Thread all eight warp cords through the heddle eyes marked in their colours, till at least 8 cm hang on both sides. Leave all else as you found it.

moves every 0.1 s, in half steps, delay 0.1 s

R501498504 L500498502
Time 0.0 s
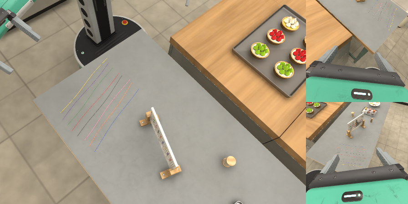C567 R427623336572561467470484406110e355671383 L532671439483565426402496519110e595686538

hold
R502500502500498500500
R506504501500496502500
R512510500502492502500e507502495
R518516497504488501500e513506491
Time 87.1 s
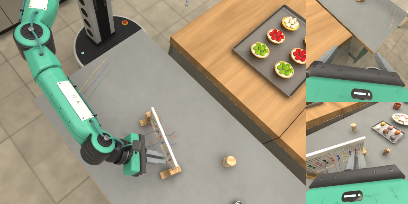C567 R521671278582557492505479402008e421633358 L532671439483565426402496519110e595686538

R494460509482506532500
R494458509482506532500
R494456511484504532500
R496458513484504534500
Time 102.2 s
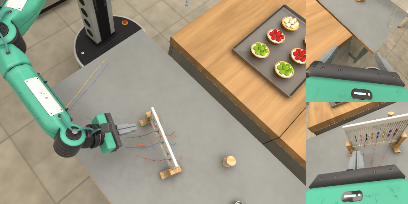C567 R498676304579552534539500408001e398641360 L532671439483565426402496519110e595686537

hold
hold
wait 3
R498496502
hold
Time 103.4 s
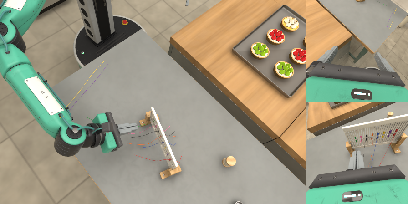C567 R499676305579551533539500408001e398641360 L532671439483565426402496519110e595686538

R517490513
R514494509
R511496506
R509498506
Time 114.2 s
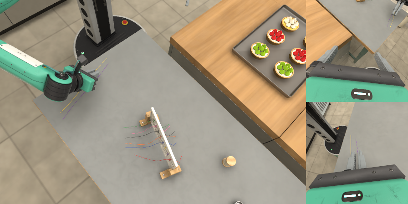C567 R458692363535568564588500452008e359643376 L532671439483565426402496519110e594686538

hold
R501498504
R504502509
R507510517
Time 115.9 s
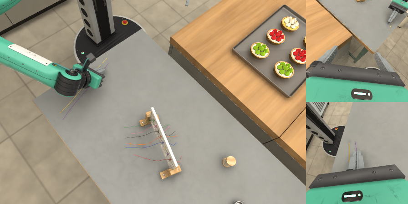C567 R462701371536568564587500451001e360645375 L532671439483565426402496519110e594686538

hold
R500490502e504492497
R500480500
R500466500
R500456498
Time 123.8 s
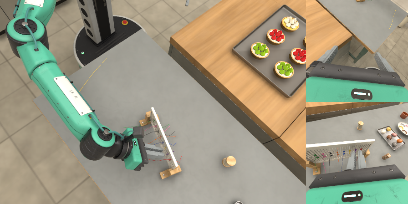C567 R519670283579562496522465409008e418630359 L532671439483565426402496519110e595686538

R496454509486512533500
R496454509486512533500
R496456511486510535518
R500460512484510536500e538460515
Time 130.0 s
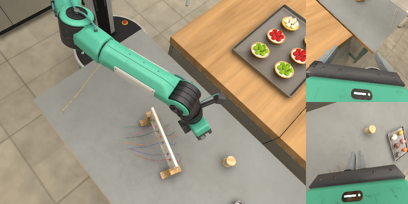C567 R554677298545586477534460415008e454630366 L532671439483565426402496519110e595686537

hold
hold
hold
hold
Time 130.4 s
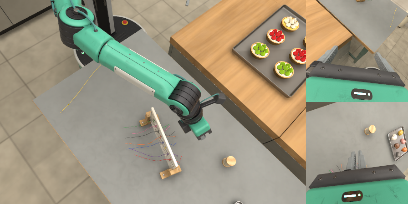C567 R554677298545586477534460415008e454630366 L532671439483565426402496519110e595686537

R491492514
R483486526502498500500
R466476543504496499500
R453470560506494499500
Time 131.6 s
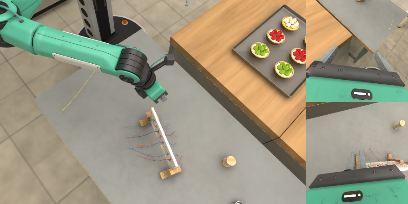C567 R519670331550587501549473417008e407624360 L532671439483565426402496520110e595686537

R406518559520482498500
R406520559520480498500
R407520559518480499500
R407518559518480499500
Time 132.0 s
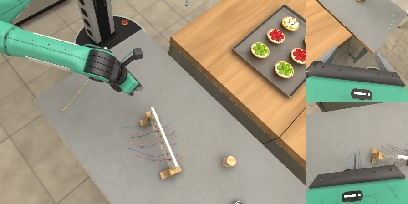C567 R499675343550584519560482422008e386631363 L532671439483565426402496520110e595686537

R405518557520482498500
R405518557520482496500
R405518557518480497500
R405518557518480499500
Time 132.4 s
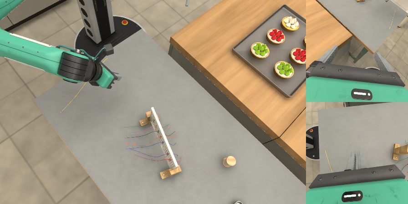C567 R479679354549580536569490429008e369639370 L532671439483565426402496520110e595686537

R405516557518482499500
R409518556518482499500
R424530551518482497500
R446542545516484497500
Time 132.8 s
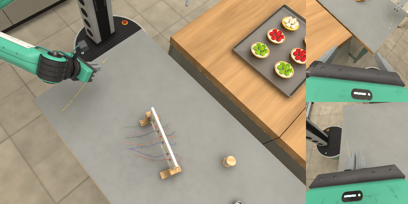C567 R457685367544573553579497439008e352645382 L532671439483565426402496520110e595686538

R473540530512488500500
R493528516506492501500
R500516508
hold
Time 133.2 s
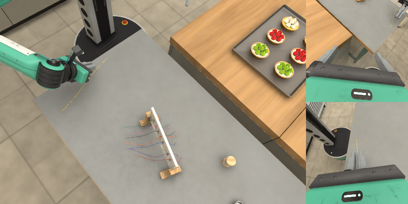C567 R454691371540569560583500444008e351646383 L532671439483565426402496519110e595686538

hold
hold
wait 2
R502498502
hold
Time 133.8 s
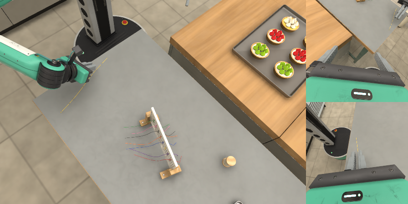C567 R454692371540569560583500444008e351646383 L532671439483565426402496520110e595686537

R503498504
hold
hold
hold
R503504507
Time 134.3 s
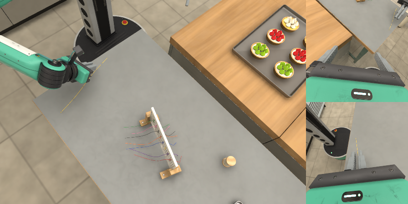C567 R454692371540569560583500444008e351646382 L532671439483565426402496519110e595686538

R509510517
R515520526
R518526531500502500500
R516528530
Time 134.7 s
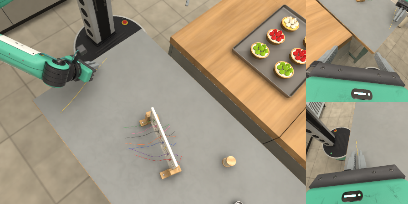C567 R457695375540569560583500444008e351646382 L532671439483565426402496519110e595686538

R513524524
R507518515
R501512506
hold
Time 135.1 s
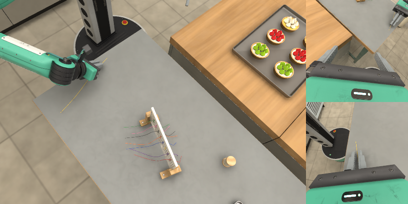C567 R459701378541569560582500443008e352646381 L532671439483565426402496519110e595686537

R500500502
R500500502500500500497
hold
hold
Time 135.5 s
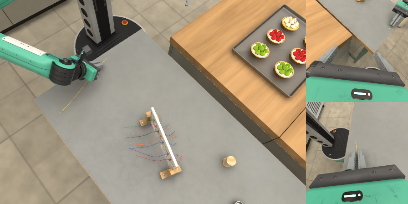C567 R459701378541569560582500443001e352646381 L532671439483565426402496519110e595686537

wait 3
R500492502
R500482502
R500466500
R500454498
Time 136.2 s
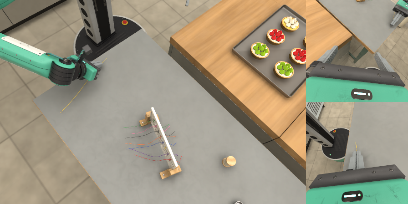C567 R459699378541569560582500443001e352646381 L532671439483565426402496519110e595686537

R502448498
R504450497
R502460498
R500474500
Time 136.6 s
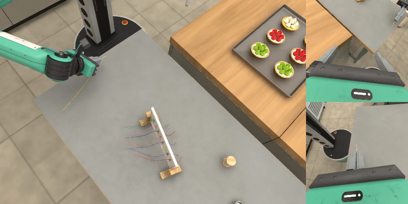C567 R459688377541569560582500443001e352645381 L532671439483565426402496519110e595686537

R500486502
hold
hold
hold
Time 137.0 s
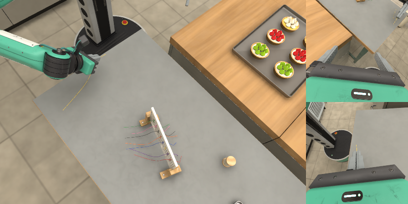C567 R459686377541569560582500443001e352645381 L532671439483565426402496519110e595686537

R504496491500504498500
R512496475500506498500
R521494453499510496500
R532492433499514496500
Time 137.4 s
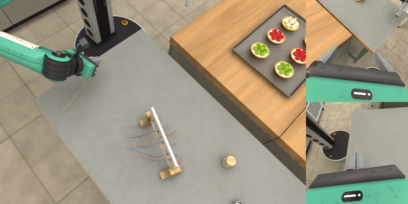C567 R462686371545568558580499440001e354645380 L532671439483565426402496519110e595686538

R539490415499518494500
R543490406498522492500
R542488402498522492500
R544488402500522492500e549490468 Le500498500
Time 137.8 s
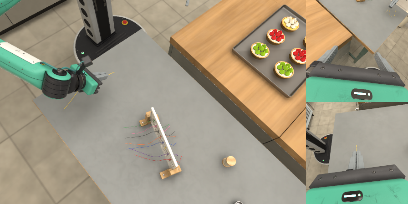C567 R471684351556566551570495429001e362644374 L532671439483565426402496519110e595686537

R544488402500520492500e555488467
R544486402500522492500
R542488402500522492500
R542488402500522490500
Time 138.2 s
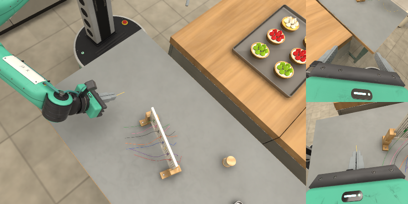C567 R479682332566562543559493420001e371643369 L532671439483565426402496519110e595685538

R542488402500522490500
R544486400500522492500
R544486400500520492500e581500474
R544486402500520490500e585500477
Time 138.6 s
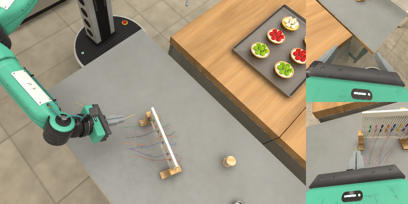C567 R489679310576556533546491412001e384643363 L532671439483565426402496519110e595685538

R542486402500520490500
R543486404502522489500
R550486419502522489500
R552488443502520489500
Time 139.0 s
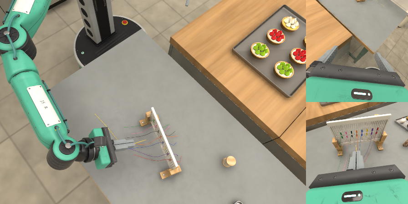C567 R499677287585549521530490405001e410645358 L532671439483565426402496519110e595685538

R544490473500514492500
R530494496501510496500
R515494505500506498500
R505496505
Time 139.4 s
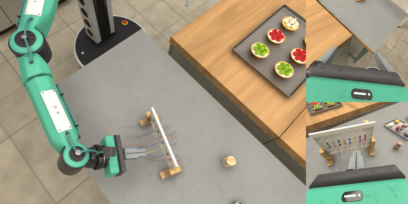C567 R506676283588545516523490403001e416647358 L532671439483565426402496519110e595685537

hold
hold
R507496505
R514492508
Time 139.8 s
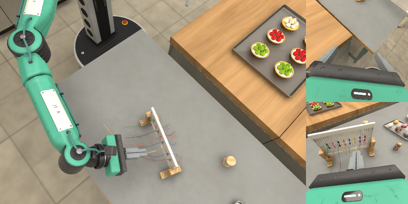C567 R507676283588545515522490403001e415647358 L532671439483565426402496519110e595685538

R518490509
R516492509
R514494508
R511496506
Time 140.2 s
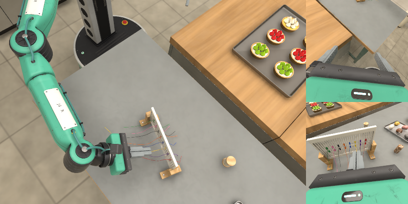C567 R510675284588545515522490403001e417646358 L532671439483565426402496519110e595685538

R509496506
R505498507
R503498506
hold
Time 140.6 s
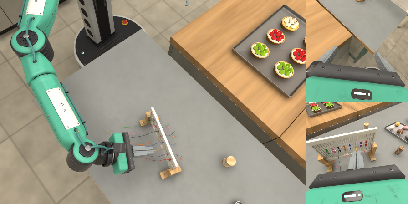C567 R512675285588545515522490403001e418646358 L532671439483565426402496519110e595685537

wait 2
R499496504
R501496506
R507498507
R516500509
R523502512
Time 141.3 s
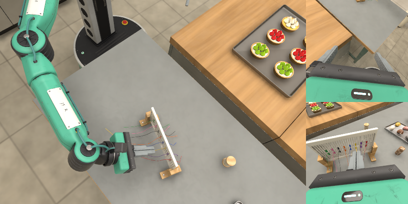C567 R513675285588545515522490403001e418646358 L532671439483565426402496519110e595685537

R527502511
R524504510
R520508510
R516510509
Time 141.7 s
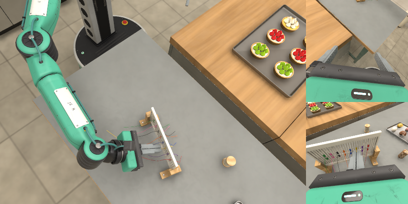C567 R519677287588545515522490403001e421647358 L532671439483565426402496519110e595685537

R512508508
R507504505
R501500504500500498508
hold
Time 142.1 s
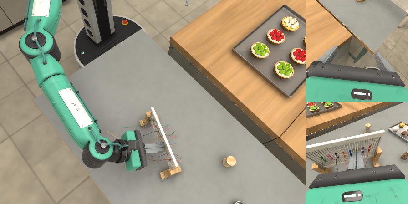C567 R521679287588545515522490403008e423648358 L532671439483565426402496519110e595685537

hold
hold
R501496504
hold
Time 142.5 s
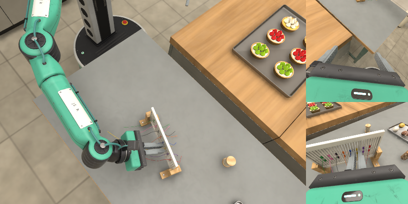C567 R521679287588544515522490403007e422648358 L532671439483565426402496519110e595685537

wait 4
R497496507
hold
hold
hold
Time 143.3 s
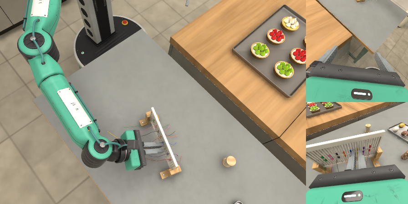C567 R521679288588544515522490403007e421648358 L532671439483565426402496519110e595685537

R496490501497500507500
R490480500492502514500
R485466499488504523500e498450500
R482460499485506529500
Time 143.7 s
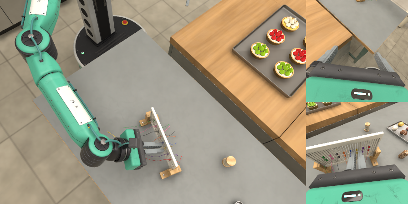C567 R519676287585551513522488403007e421646358 L532671439483565426402496519110e595685537

R488456502482506534500
R491458506482504534500
R495456507482504534500
R495456507484506534500
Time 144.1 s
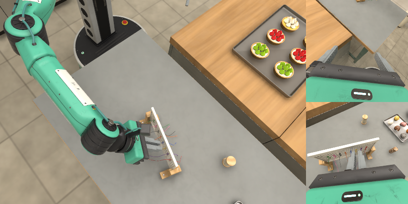C567 R517668287570571502522481404007e419632358 L532671439483565426402496519110e595685538

R498456509484506534500
R498456509482506534516
R502460510482504534500
R507466513484504534500
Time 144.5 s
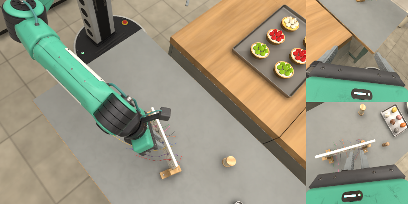C567 R517659288550586489524474406024e423620361 L532671439483565426402496519110e595685538

R517476515484506534500
R526482517482506534500
R537490521482506534500
R541500523482504534500
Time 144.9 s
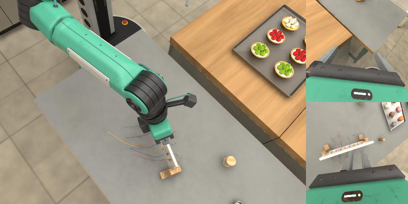C567 R522655292524594475528469409023e439610367 L532671439483565426402496519110e595685538

R539516521482504534500e588512522
R529530515484506532500e578530515
R516546507485504529500
R505554503487504525500
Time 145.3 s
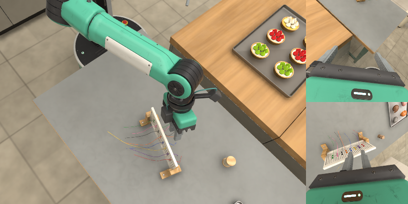C567 R529662295500593463533465412023e454613370 L533671439483565426402496519110e595685537

R500546502491504518500
R498530500494502511500
R496512501
R496502503498500502500
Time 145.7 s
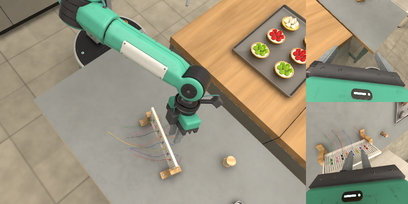C567 R529669294491591459535464413023e458616371 L532671439483565426402496519110e595685538

R498498502
hold
hold
R498504498
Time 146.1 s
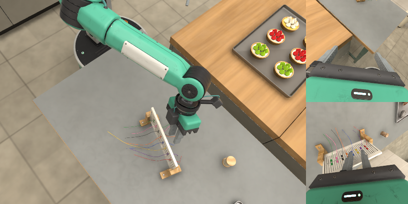C567 R529670294490591459535464413023e459616372 L532671439483565426402496519110e595685538

R497512494500498498500
R498522488502498498500
R497528484
R495532487500500498500
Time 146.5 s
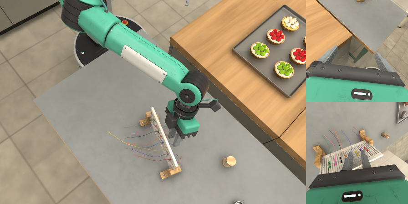C567 R529673292491591459535465413023e459618371 L532671439483565426402496519110e595685538

R494528489
R492520491
R495514497
R498506500
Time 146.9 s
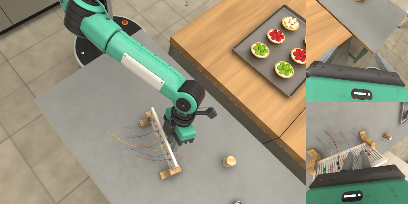C567 R528680289492591459535464413023e460623370 L532671439483565426402496519110e595685537

hold
R498498502
R496498503500500500476
hold
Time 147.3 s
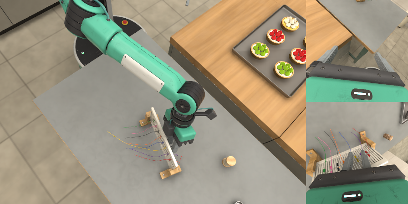C567 R528680289492591459535464413011e460623370 L532671439483565426402496519110e595685537

hold
hold
R501498504
R507498507503498495500
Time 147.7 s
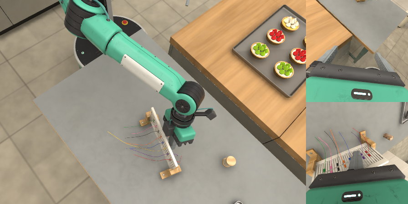C567 R528680289492591459535464413000e460623370 L532671439483565426402496519110e595685538

R515496513506496489500
R526496519508492480500
R539496523512490475500
R544496526513488473500
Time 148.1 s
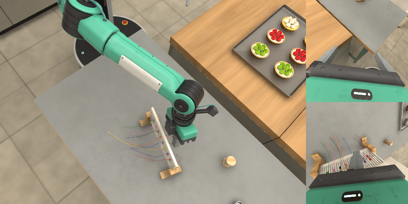C567 R533680292503593464535465413000e458623369 L532671439483565426402496519110e595685538

R546496530513488471500
R546494528513488471500
R546492528513488471500
R546492530515488471500
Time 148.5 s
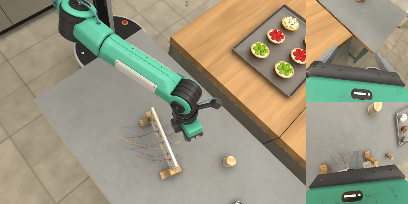C567 R544679297525593474535466413000e455625367 L532671439483565426402496519110e595685538

R542492527513490471500
R530494521510492478500
R521494516507494484510
R510494510503496493509
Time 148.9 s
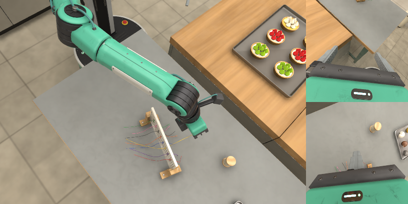C567 R552678302543589485535468412000e453628366 L532671439483565426402496519110e595685538

hold
hold
R498498502
hold
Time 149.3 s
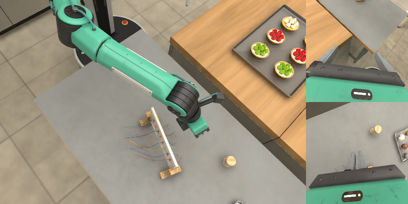C567 R553677302545588486536468412008e453629366 L532671439483565426402496519110e595685538

hold
hold
hold
hold
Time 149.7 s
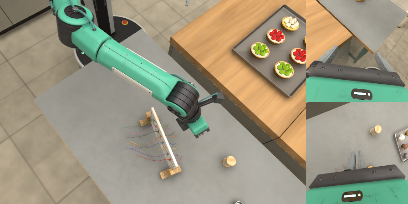C567 R553677302545588486536468412008e453629366 L532671439483565426402496519110e595685538

R496500503
hold
hold
hold
R494486501502500498540
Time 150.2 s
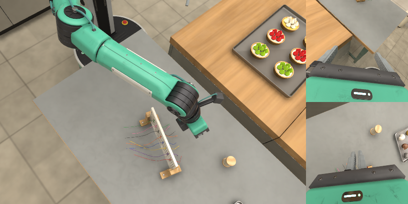C567 R553678302545588486536468412008e452629366 L532671439483565426402496519110e595685538

R488472500505502495540
R477448498509504494540
R467428496513504491540
R462410495514504489540
